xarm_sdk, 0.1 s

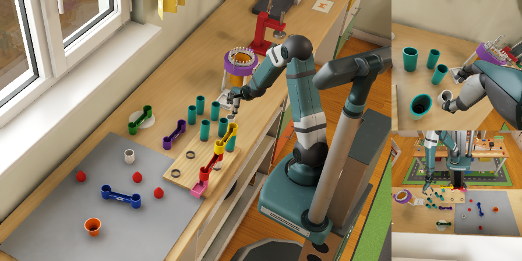R 498 -243 106, 14 13 -98, 69 -72 0, 66, tips 16 6 124, 21 87 125, 4 88 126. Base. Camera -255 1246 1573, 38 -61 -70, -82 -57 5
arm.set_servo_cartesian([498.5, -243.2, 105.7, 180.0, -11.0, 43.9])
arm.set_gripper_position(586)
arm.move_thumb(15.5, 6.3, 124.4)
arm.move_index(20.9, 87.3, 125.4)
arm.move_middle(4.1, 87.5, 125.6)
base.move(0.0, 0.0, 0.0)

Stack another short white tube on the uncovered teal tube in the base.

arm.set_servo_cartesian([498.5, -243.2, 94.2, 179.9, -10.9, 43.9])
arm.set_gripper_position(507)
arm.move_thumb(15.5, 11.3, 124.4)
arm.move_index(20.9, 82.3, 125.4)
arm.move_middle(4.1, 82.5, 125.6)
